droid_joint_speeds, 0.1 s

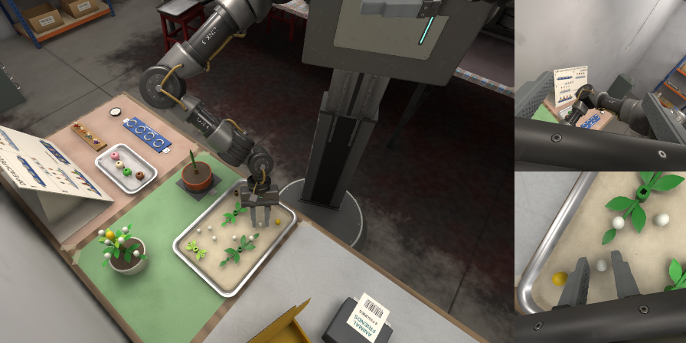R joints 53 41 -114 108 -11 -52 -79, 415 -204 29, 44 16 -88, 34 -94 0, 28. L joints 95 23 -51 144 -47 -25 -33, 326 -75 693, 14 -99 -7, -95 -16 27, 110. Torso joints 906. Camera 827 -96 865, -57 -16 -80, -28 96 0

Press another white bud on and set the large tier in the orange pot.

[-0.03, -0.02, -0.01, -0.05, 0.06, 0.02, -0.04, 0.75, -0.01, 0.01, 0.00, 0.00, 0.00, 0.01, -0.01, 0.00, 0.000]
